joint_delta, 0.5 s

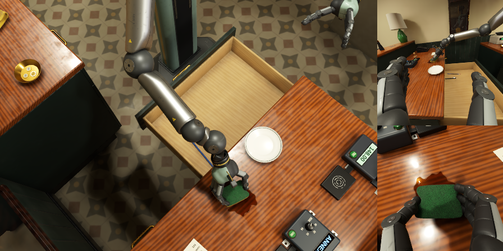R joints 26 40 -17 67 -30 -41 151, 710 -503 204, 62 -20 -76, -30 -95 0, 73, tips 0 -49 145, 23 36 146, 0 42 147, -23 43 147. L joints 33 38 -28 84 -64 34 107, 570 80 423, 8 -99 -8, -98 -7 -21, 126, tips 0 76 145, 23 -74 147, 0 -74 147, -23 -74 147. Torso joints 869. Camera 747 -707 1420, -25 21 -94, 71 71 -3

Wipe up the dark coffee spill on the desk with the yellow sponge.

R561438491422538488433485t500504500i500500500m500497500r500494500 L501499499499500500500500
